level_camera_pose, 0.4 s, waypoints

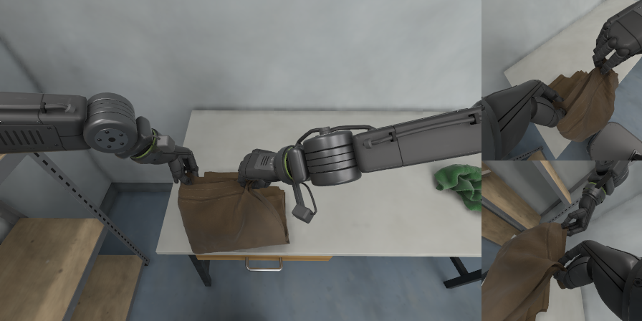R 25 391 271, -5 97 25, -93 -14 35, 0, tips 14 37 103, 19 51 106, 0 47 106, -10 41 102, -23 42 92. L -110 392 272, 24 88 -40, -31 -32 -90, 0, tips 9 -44 100, 18 -50 106, 1 -51 106, -11 -43 102, -24 -44 92. Base. Head 0 49. Camera 1504, 0 75 66, 100 0 0
R506598318495597525407486535000t500500500i500500500m500500500r500500500l500500500 L473598318524588460469468410000t500500500i500500500m500500500r500500500l500500500 B500500500 E500500

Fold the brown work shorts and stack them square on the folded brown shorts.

R506597317495597525407486535000t505534476i497475488m504486493r499500500 L472598317524588460469468410000t509474481i498525488m503515492r500501499 B515500500
